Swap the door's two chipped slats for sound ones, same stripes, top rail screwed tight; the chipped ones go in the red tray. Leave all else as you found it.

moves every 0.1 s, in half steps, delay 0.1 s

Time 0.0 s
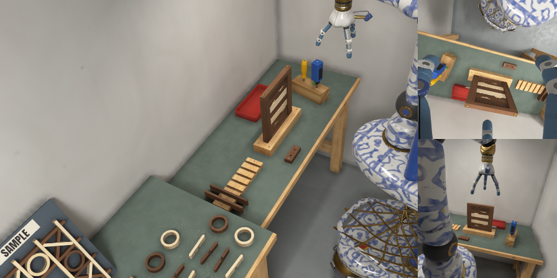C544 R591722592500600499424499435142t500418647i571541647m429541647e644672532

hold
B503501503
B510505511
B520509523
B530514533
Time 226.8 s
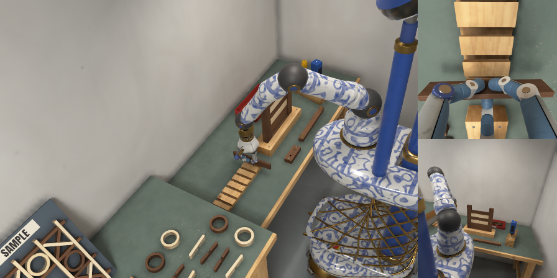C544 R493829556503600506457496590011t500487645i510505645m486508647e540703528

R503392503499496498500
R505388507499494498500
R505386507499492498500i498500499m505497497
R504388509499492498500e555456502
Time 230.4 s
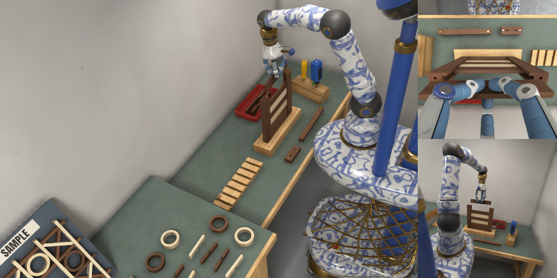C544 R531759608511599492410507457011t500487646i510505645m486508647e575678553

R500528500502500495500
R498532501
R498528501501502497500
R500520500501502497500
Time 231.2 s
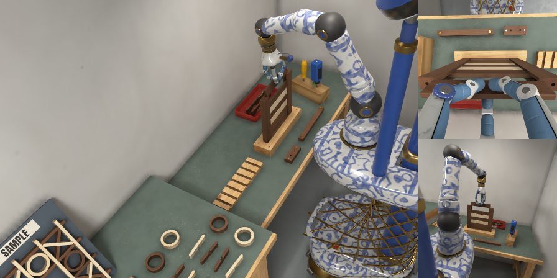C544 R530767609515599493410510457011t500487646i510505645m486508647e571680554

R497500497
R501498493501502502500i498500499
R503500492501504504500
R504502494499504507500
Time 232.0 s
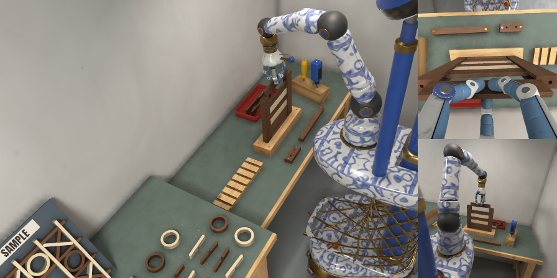C544 R530768608509599491409505459011t500487646i510504645m486507647e573679554

R498500501503492507500
R500500500506494509500
R504500499506498510500
R506502498508502514500
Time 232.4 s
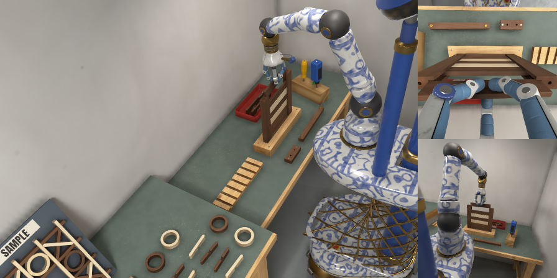C544 R530768608505600494410501456011t500487646i510505645m486507647e577677553

R507504495510502515500
R507504495510502513500
R503506497506502510500
R502504499503502507500
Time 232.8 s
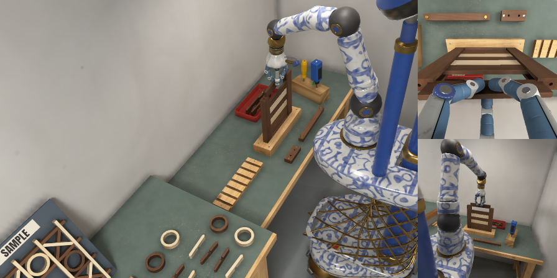C544 R531769608495600500410495457011t500487646i510505645m486508647e584675551

hold
hold
hold
R501506502496500501500t500502499i497499499m507496497
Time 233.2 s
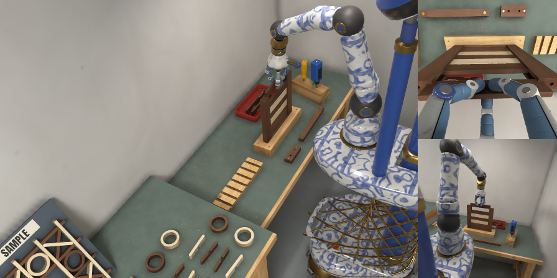C544 R531769608492600501410494457011t500487646i510505645m486508647e585675551

R501508502495500504500t500505497i493497496m511494494
R501508504t500506497i492497496m512494493
R503504503t500507497i491497496m513493493
R502504499503498497500t500506498i493499498
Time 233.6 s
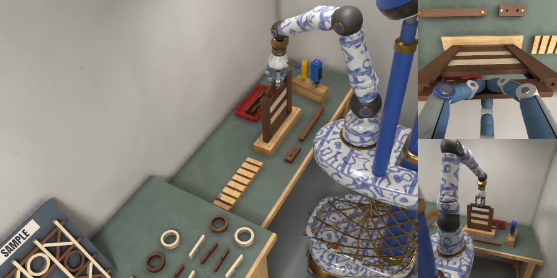C544 R531771608491600499410491458008t500488645i508502644m487508647e584675552

R499506498507498495500i494500498
R497510497m512492494
R499514498i494499497
R502522499498500501500
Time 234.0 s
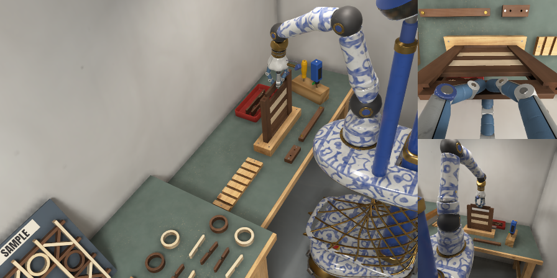C544 R531773608493600502410494457007t500489645i507502644m486507647e583675551

R503526497
R501526497
R500520500
R500512500
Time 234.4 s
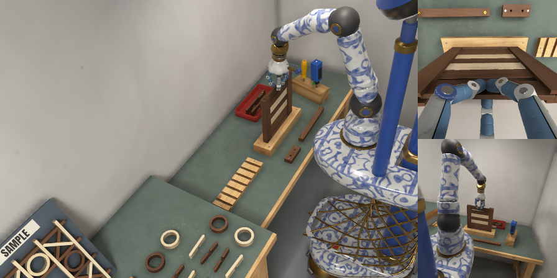C544 R531778608492600501410493457007t500489645i507501644m486507647e581676552

hold
R502502499
hold
R500500500
hold
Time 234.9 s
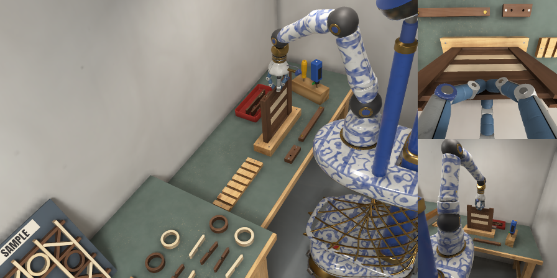C544 R531778608492600501410493457006t500490645i507501644m486508647e581676552

hold
hold
R500500500
hold
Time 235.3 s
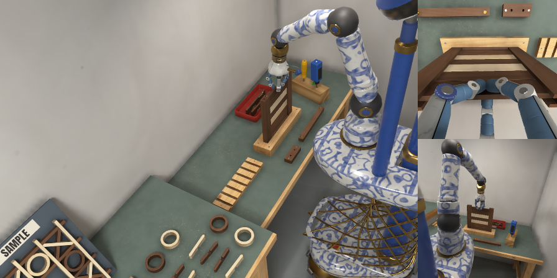C544 R531778608492600501410493457006t500490645i507501644m486508647e581676552

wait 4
R500500500
hold
hold
Rt500504498i495500498m512494494
Rt500499499i501503500m506497496
Rt500493501i507507502m500501499
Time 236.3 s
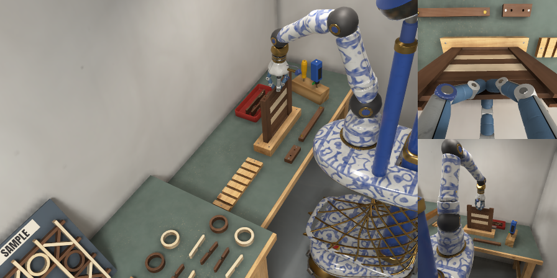C544 R531778608492600501410493457007t500489645i507502644m486508647e581676552

Rt500491502i510508503m497502500
Rt500491502i510509503m497502500
Rm497502500
Rt500498500i502502501
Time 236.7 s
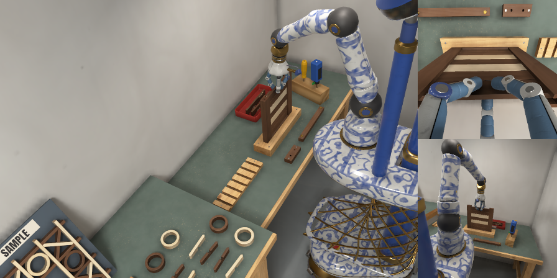C544 R531778608492600501410494457023t500480647i517510646m483509647e581676552

hold
R500490500t500501500i499499500m501500500
R500472500m501500500
R502456499
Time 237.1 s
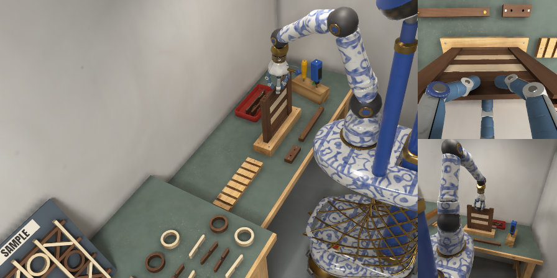C544 R531777608492600501410494457025t500480647i518511647m482510647e582676552

R504448500
R513452501t500498500i501501500m498501500
R529466503499500498500
R550482506499500496500t500495500i504502500m496502500
